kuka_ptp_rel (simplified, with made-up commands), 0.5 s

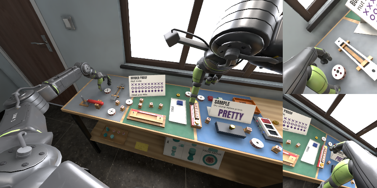R joints 110 18 -76 108 -103 103 -93, 427 6 327, 0 0 -100, 100 0 0, 96, tips 15 -12 123, 23 106 124, 6 106 125, -10 40 66, -21 39 60. L joints 52 68 -49 64 82 -51 -11, 548 553 61, 0 0 -100, -100 1 0, 68, tips 15 -5 124, 24 -89 125, 7 -89 125, -10 -40 66, -21 -39 60. Torso joints 389. Base. Camera 98 40 562, 66 33 -67, 44 -90 0

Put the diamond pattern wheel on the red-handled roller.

R: PTP_REL {A1 -0.02, A2 -0.01, A3 -0.02, A4 -0.07, A5 -0.02, A6 -0.03, A7 -0.06}
L: PTP_REL {A1 0.15, A2 -1.86, A3 -0.17, A4 -2.33, A5 -0.52, A6 0.43, A7 -0.65}
L: GRIP(57.9)
L: SET_thumb({thumb_x -0.1, thumb_y -6.7, thumb_z 0.0})
L: SET_index({index_x -0.1, index_y 6.7, index_z -0.1})
L: SET_middle({middle_x 0.0, middle_y 5.0, middle_z 0.0})
